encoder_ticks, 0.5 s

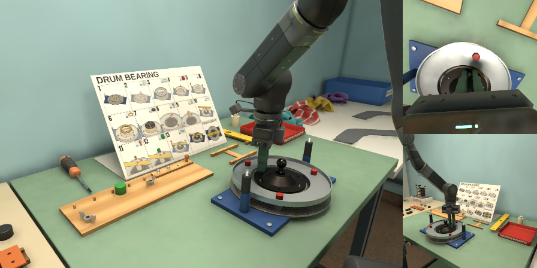R joints 43 37 97 0 45 144, 339 -353 905, 0 0 -100, -13 -99 0, 12. Torso joints 464. Base. Camera 320 348 1239, 24 -91 -34, -96 -27 2
2540,2474,3152,2046,2566,3689,12,464,0,0,2048

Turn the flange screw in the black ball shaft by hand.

2541,2472,3153,2047,2567,2925,12,464,0,0,2048
